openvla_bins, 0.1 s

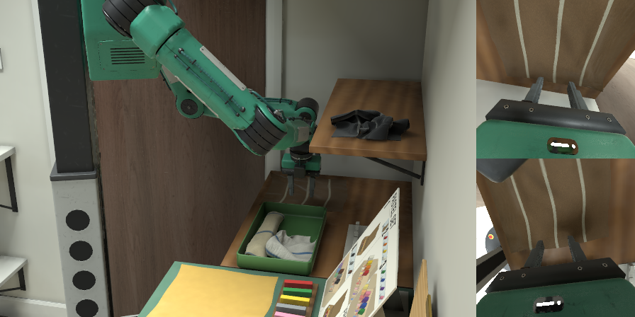R 193 101 1941, 6 86 51, 97 7 -23, 50. L 231 28 2120, 7 84 53, -97 -5 22, 51. Base. Camera 1629, -1 -94 -35

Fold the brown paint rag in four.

128 131 129 128 128 128 115 129 131 129 128 128 128 117 128 128 128
